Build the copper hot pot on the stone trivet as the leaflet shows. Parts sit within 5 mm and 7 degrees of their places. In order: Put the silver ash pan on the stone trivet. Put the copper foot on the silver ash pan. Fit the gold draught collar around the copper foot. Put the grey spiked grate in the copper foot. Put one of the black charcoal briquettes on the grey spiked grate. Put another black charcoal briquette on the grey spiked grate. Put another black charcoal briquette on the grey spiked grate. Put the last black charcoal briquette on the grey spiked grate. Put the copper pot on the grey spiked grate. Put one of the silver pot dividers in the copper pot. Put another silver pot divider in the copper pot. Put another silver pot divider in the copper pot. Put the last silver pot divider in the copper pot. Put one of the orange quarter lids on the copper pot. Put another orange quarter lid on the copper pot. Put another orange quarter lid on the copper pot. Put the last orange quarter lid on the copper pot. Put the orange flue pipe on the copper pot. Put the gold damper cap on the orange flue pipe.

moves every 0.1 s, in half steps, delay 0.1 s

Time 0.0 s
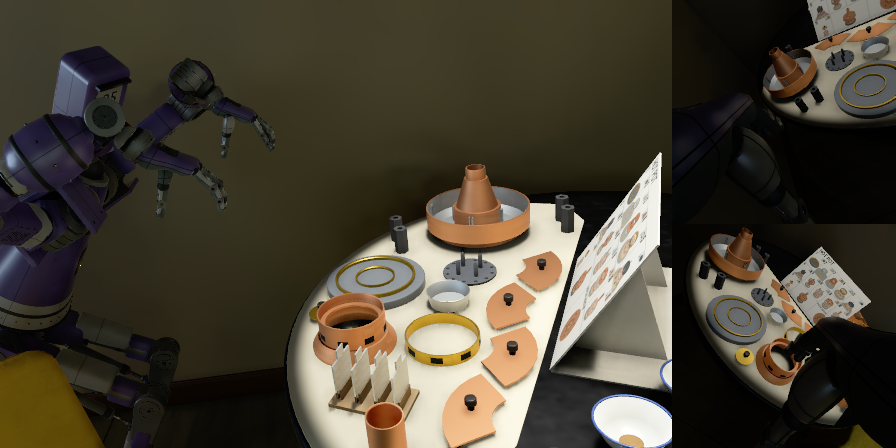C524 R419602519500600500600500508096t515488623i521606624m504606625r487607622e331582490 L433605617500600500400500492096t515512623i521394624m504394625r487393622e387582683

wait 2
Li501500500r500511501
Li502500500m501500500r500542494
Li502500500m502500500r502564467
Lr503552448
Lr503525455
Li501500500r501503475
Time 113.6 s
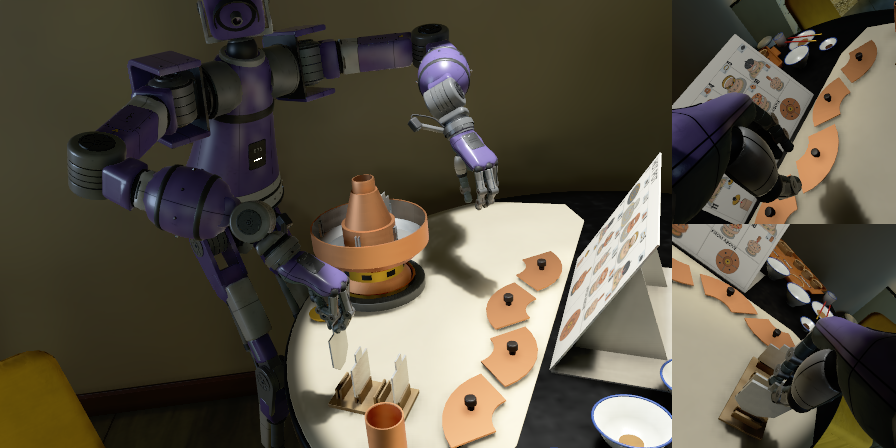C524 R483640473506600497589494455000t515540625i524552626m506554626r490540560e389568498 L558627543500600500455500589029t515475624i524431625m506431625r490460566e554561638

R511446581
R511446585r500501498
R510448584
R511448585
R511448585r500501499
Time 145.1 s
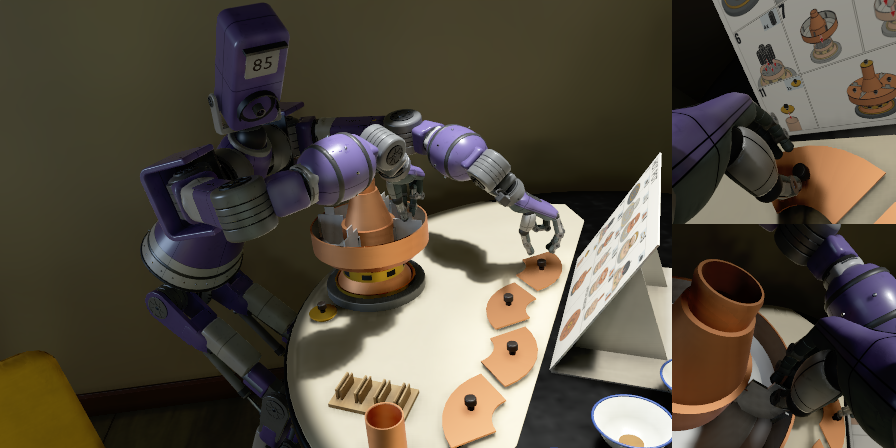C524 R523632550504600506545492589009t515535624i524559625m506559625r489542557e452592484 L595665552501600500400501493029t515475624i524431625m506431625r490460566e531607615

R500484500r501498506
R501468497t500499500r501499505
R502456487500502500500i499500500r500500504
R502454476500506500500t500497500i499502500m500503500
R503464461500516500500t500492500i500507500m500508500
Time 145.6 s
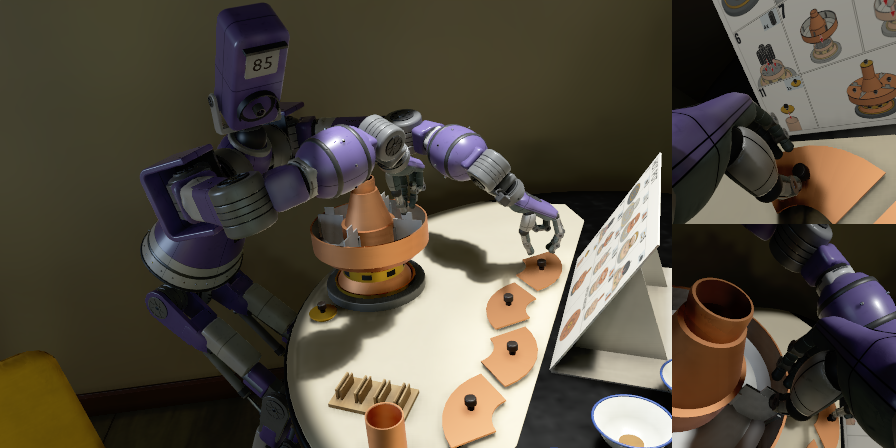C524 R523625548504600506546492588014t515532624i524562625m507561625r490540565e450590484 L595665552500600500400501493029t515475624i524431625m506431625r490460566e531607615

R506484449498526501500e467486486
R506500441498532501500e461490483
R506514441500534500500e461496483
R506522441500536500500
R505524444498536501500
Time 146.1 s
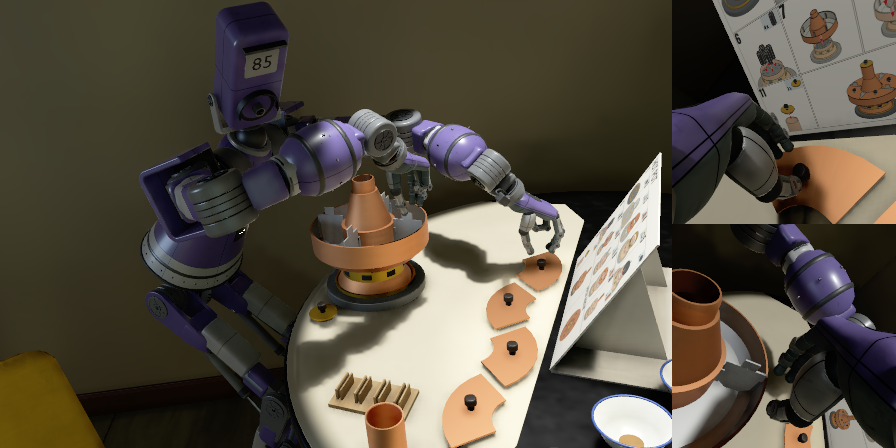C524 R525623535505600505566493575029t515525624i524569625m507569625r490540566e443588481 L595665552501600500400501493029t515475624i524431625m506431625r490460566e531607615

R506524446498536501500
R506524449498536501500
R504524450498536501500
R505524451500536500500
R506524453500536500500
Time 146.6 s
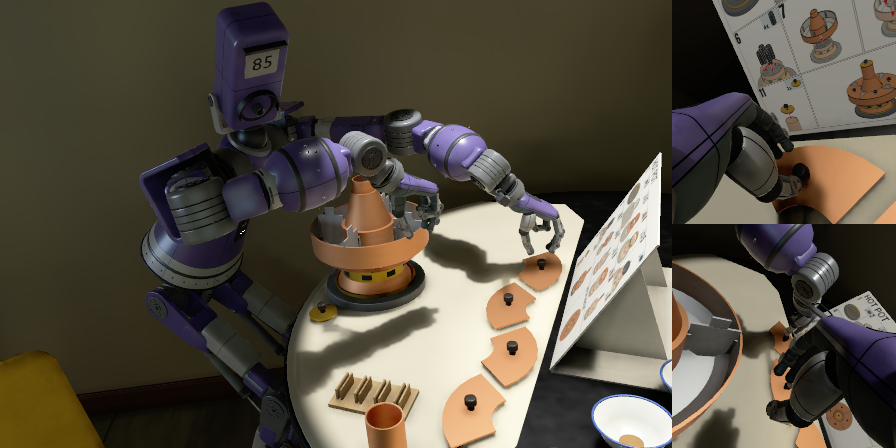C524 R526630520505600502588494548029t515525624i524569625m507569625r490540566e435589477 L595665552500600500400501493029t515475624i524431625m506431625r490460566e531607615

R506524453498536501500e487494498
R506522453499536503500
R506520453501536502500
R504522454500536500500
R504522454498536501500
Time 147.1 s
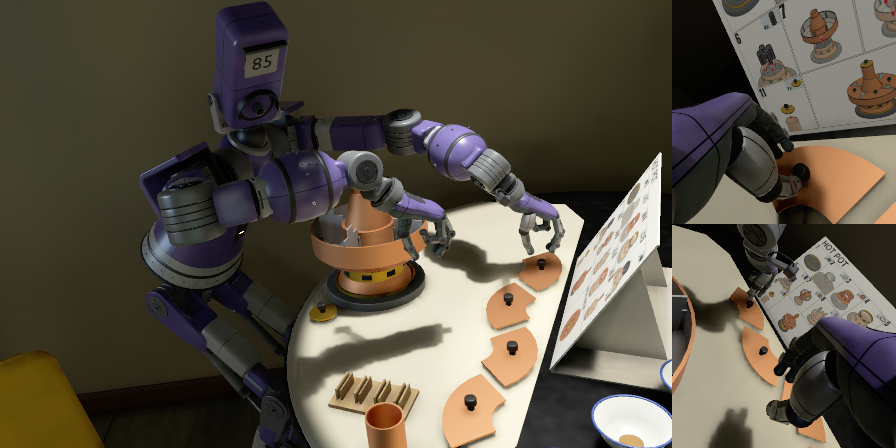C524 R528637506505600501599495512029t515525624i524569625m507569625r490540566e431589476 L595665552501600500400501493029t515475624i524431625m506431625r490460566e531607615

R505522456498534501500
R507522455500534500500
R506522453501536502500e505500502
R504522454501538502500e508498502
R505520456498536501500e511498503
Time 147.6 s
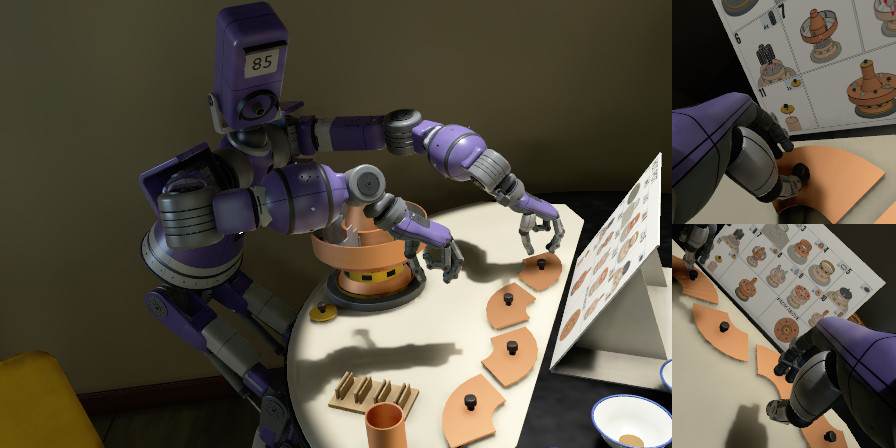C524 R529643493503600500597497478029t515525624i524569625m507569625r490540566e432590476 L595665552500600500400501493029t515475624i524431625m506431625r490460566e531606615

R507522455498536501500
R505524451501536502500
R506522453500536500500
R506522453500536500500
R505522451500534500500
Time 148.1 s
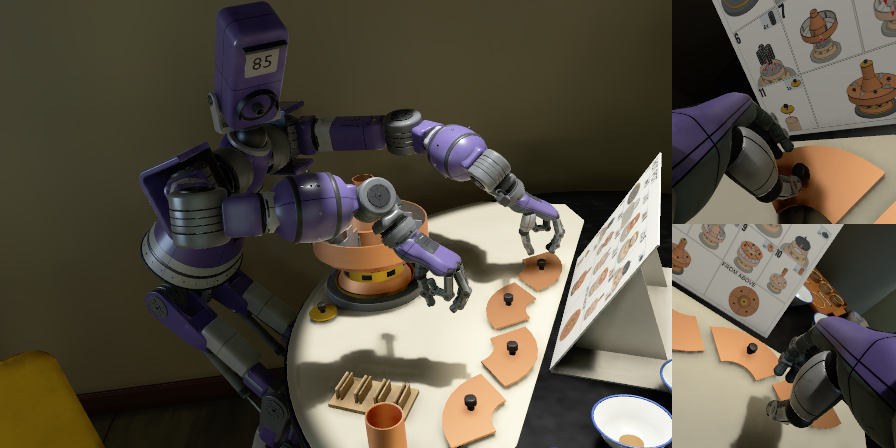C524 R530648481502600499586498448029t515525624i524569625m507569625r490540566e435591477 L595665552501600500400501493029t515475624i524431625m506431625r490460566e531606615

R504526450501536502500
R507524450501536502500
R507526448500536500500e528506509
R506526446500534500500e531506510
R505526444500534500500e531508510
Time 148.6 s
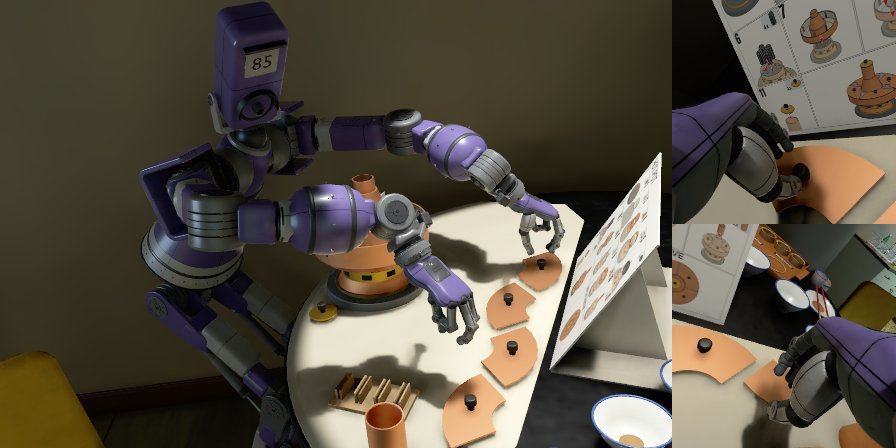C524 R532656466501600500561499420029t515525624i524569625m507569625r490540566e443594479 L595665552501600500400501493029t515475624i524431625m506431625r490460566e531607615

R506528441500536500500e537516513
R507528443500534500500
R506526446500528500500
R504520454498518501500
R503516469498510501500
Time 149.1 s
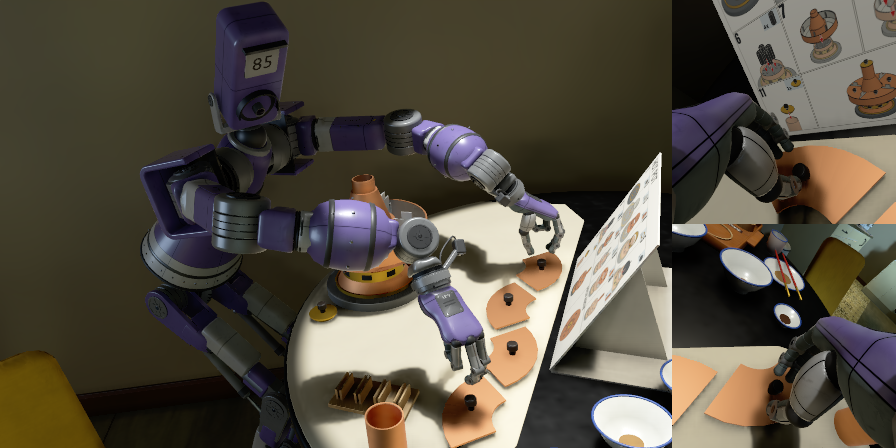C524 R534663450500600501534500406029t515525624i524569625m507569625r490540566e451599483 L595665552501600500400501493029t515475624i524431625m506431625r490460566e531607615

R501508486
hold
hold
R500500500
R500502500
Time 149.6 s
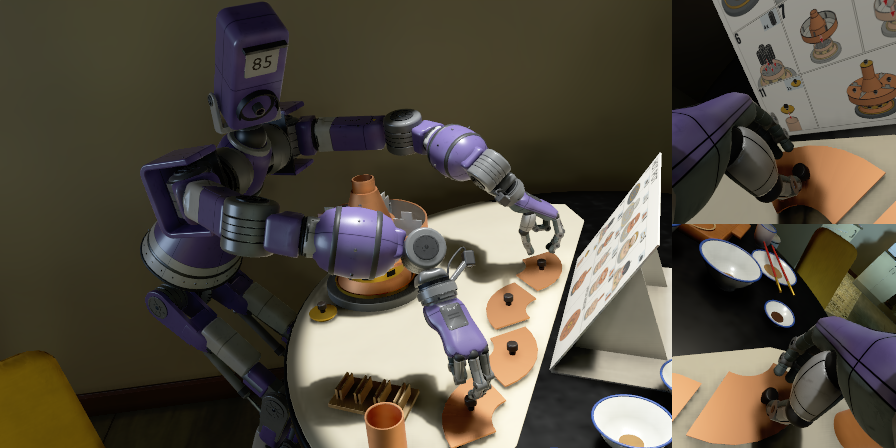C524 R534665448500600500532500405029t515525624i524569625m507569625r490540566e452600483 L595665552501600500400501493029t515475624i524431625m506431625r490460566e531607615

R499514498
R499528498
R499534498
R500532500t500503500i500497500m500498500
R500522500t500508500i500491500m500492500
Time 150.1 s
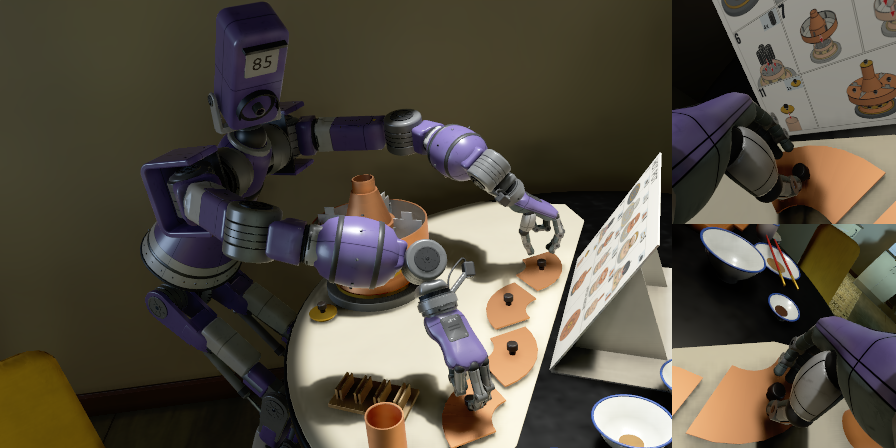C524 R534670447500600500532500405029t515525624i524569625m507569625r490540566e453603483 L595665552501600500400501493029t515475624i524431625m506431625r490460566e531607615

R500510500t500512500i500488500m500489500
Rt500502500i499498500m500499500
Rt501506498i499497499m500498499r500500499
Rt501512496i499496498m499496498r500500497
Rt501515495i499493497m499493497
Rt501513496i499493497r500500497
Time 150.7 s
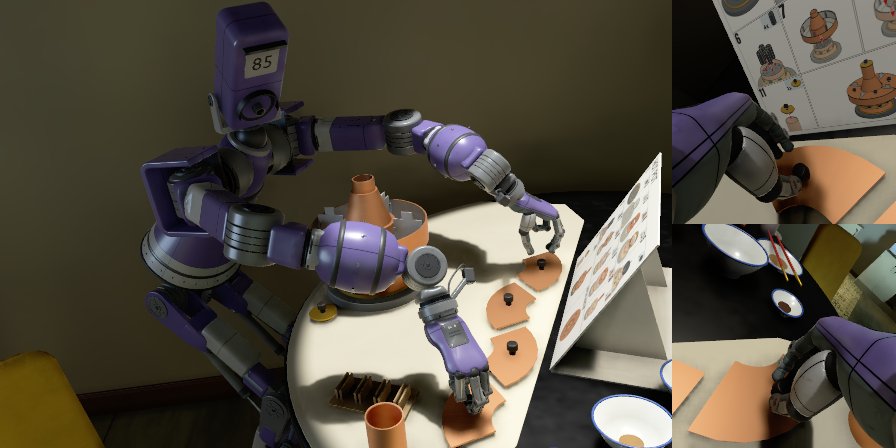C524 R534673447500600500532500405013t515533624i524561625m506562625r490540565e453604483 L595665552501600500400501493029t515475624i524431625m506431625r490460566e531607615

R500496500t501513496i499492497m500493497r500500497
R499482503m500494498
R498466505500498500500r500500497
R496454518500492500500i498493498r500501497e482470492
R491450533500486500500e473462488
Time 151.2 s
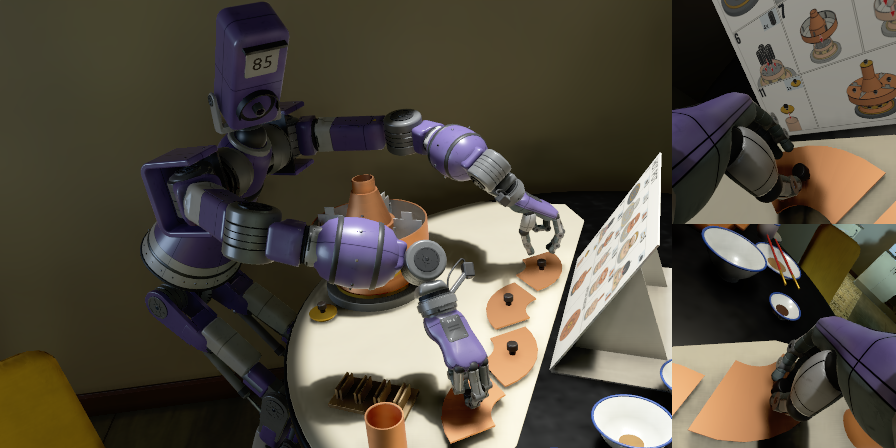C524 R534669448500600500532500405011t515534624i524560625m506562625r490540560e452603483 L595665552500600500400500493029t515475624i524431625m506431625r490460566e531607615

R487454546501476502500
R486460552501468502500r500501498
R487464553503464501500
R487466551503462501500
R486468549501462502500r500501499
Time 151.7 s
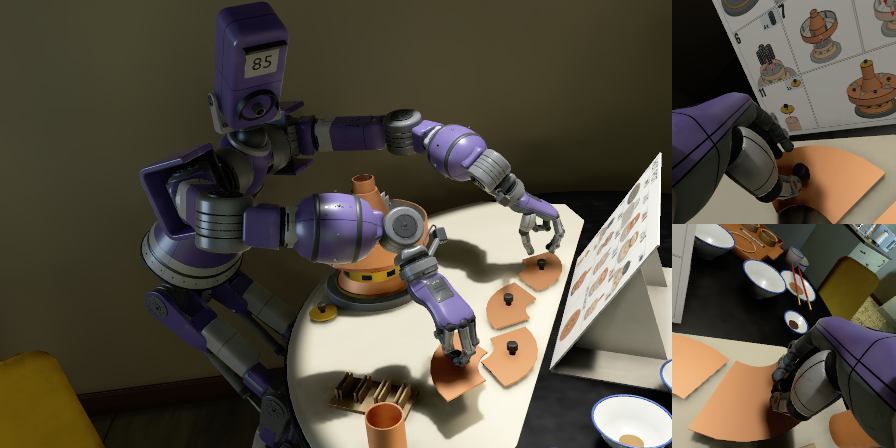C524 R530656461500600500557500418011t515534624i524560625m506562625r490542557e440594478 L595665552500600500400500493029t515475624i524431625m506431625r490460566e531607615

R488470548501464502500
R489470545501464502500e469482494
R489470545501462502500
R487472542501462502500
R488472544500462500500
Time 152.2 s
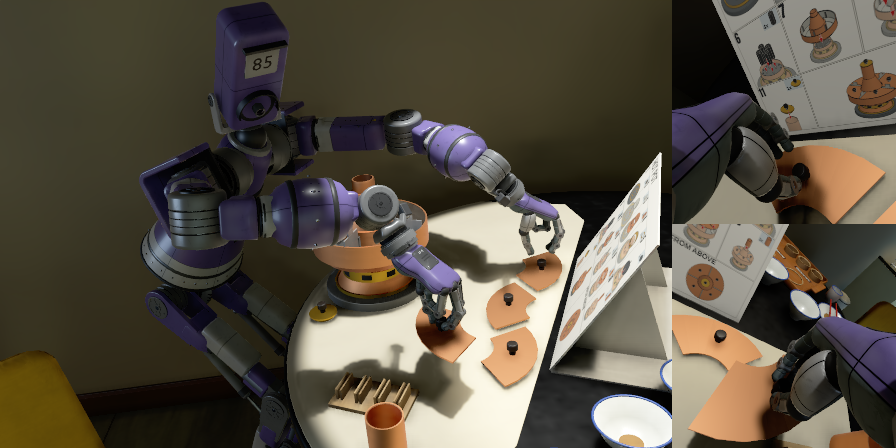C524 R527648474498600500582501443011t515534624i524560625m506562625r490543556e432591476 L595665552500600500400500493029t515475624i524431625m506431625r490460566e531607615

R489474541500464500500
R491472542501464502500
R490472540501462502500
R489474541501462502500
R489474541498462501500e491490500
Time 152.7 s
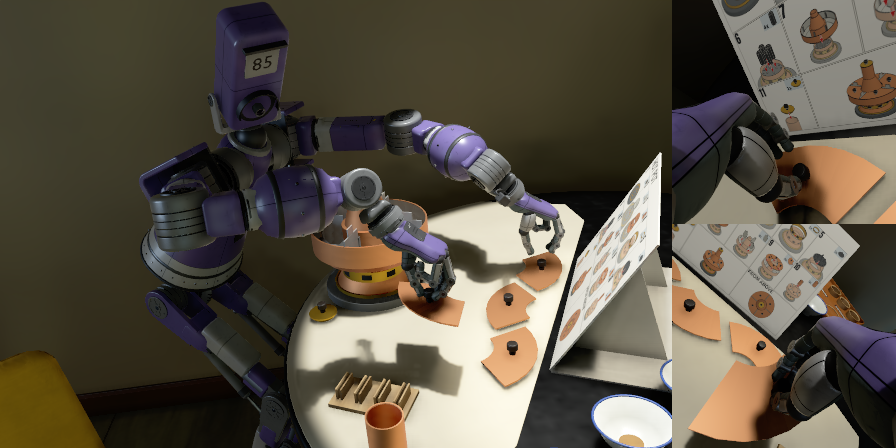C524 R524641485498600499596502472011t515534624i524560625m506562625r490543556e428590475 L595665552500600500400500493029t515475624i524431625m506431625r490460566e531607615

R489474541498464501500
R490472543501462502500
R489474541501462502500
R490474540500464500500
R489474541500464500500
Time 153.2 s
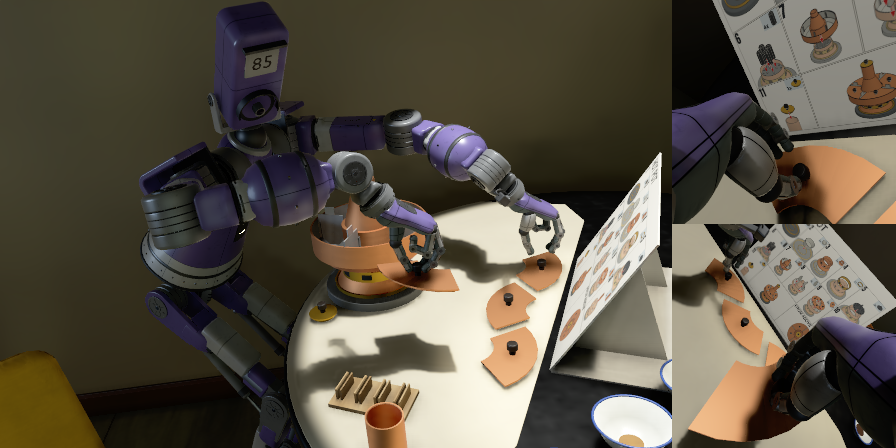C524 R520633497498600497599502512011t515534624i524560625m506562625r490543556e426589475 L595665552500600500400500493029t515475624i524431625m506431625r490460566e531607615

R489474541498462501500
R489474541499462503500e509490504
R490474543501464502500e509490504
R489474545500462500500e512490505
R488478544498462501500
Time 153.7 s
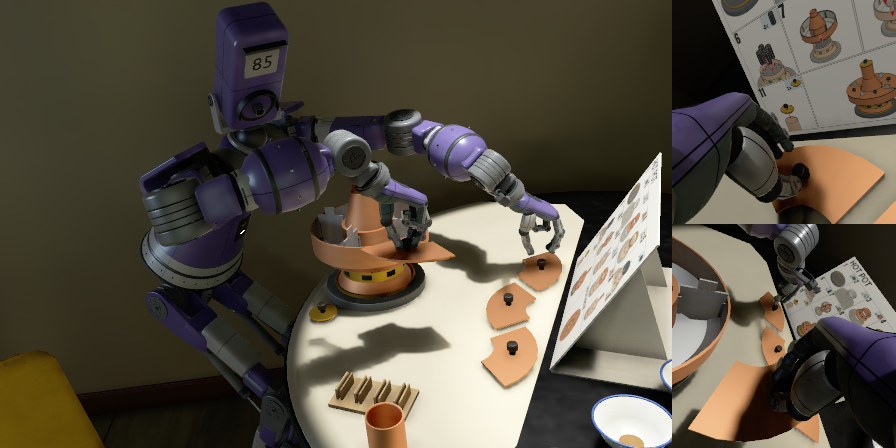C524 R517626509499600496589503546011t515534624i524560625m506562625r490543556e428587476 L595665552500600500400500493029t515475624i524431625m506431625r490460566e531607615

R488484544498464501500
R488490548500464500500
R488496548500462500500t500512496m500493497
R487502551500462500500
R486506552498462501500
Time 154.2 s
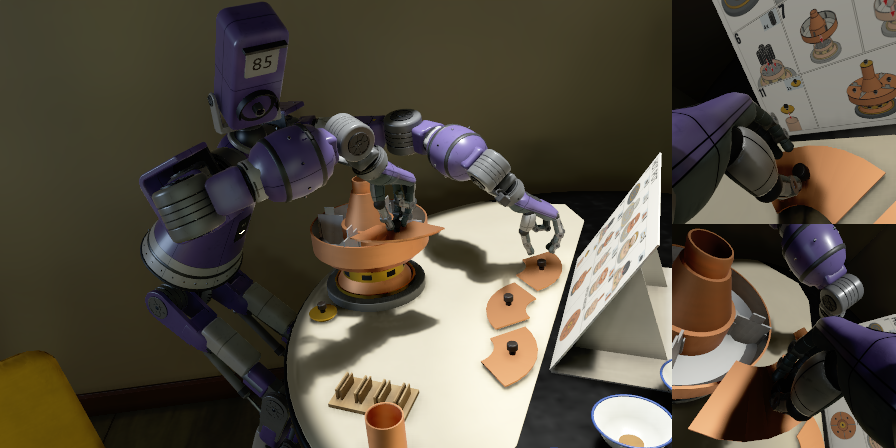C524 R514623522501600494567504575011t515534624i524560625m506562625r490543556e433587477 L595665552501600500400501493029t515475624i524431625m506431625r490460566e531607615

R486514552498466501500
R487522551500470500500e522502506
R490524540500480500500
R492520527500490500500
R494512515
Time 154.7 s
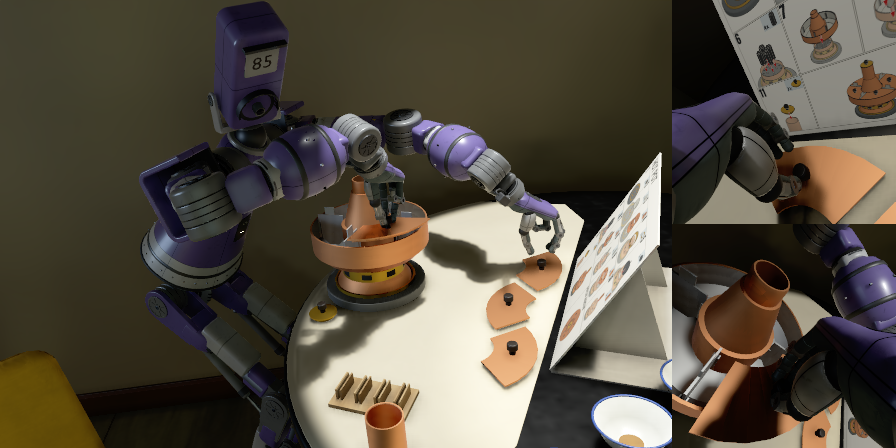C524 R511628534502600493545505589011t514534624i524560625m506562625r490543556e438588479 L595664552501600500400501493029t515475624i524431625m506431625r490460566e531606615

hold
hold
R499504503502502499500
R497506506
R495508507500502500500
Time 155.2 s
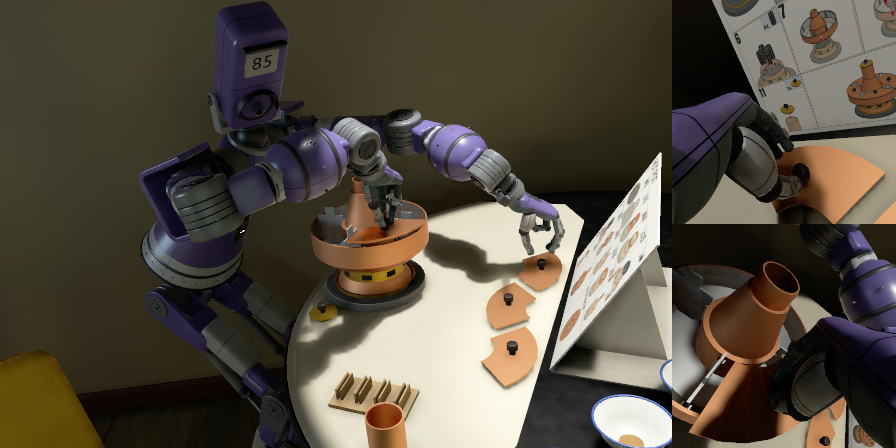C524 R510629536503600494545504589011t514534624i524560625m506562625r490543556e438589478 L595665552501600500400501493029t515475624i524431625m506431625r490460566e531606615

R498508508500502500500
R498506508
R496506509 L500502500
R496506509 L501514497499500503500
R498504508 L501528497
